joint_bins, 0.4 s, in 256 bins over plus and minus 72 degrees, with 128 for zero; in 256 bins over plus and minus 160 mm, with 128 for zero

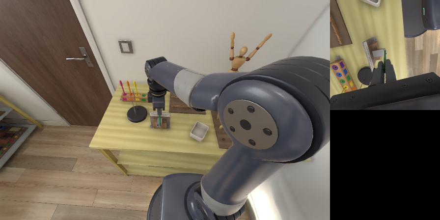R joints -33 16 90 0 74 116, 385 211 210, 0 0 -100, -99 -11 0, 6. Torso joints 441. Base. Head 4 50. Camera 17 159 662, 64 4 -76, 7 -100 0

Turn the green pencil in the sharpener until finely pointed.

128 128 128 128 128 209 1 128 128 128 128 128 128
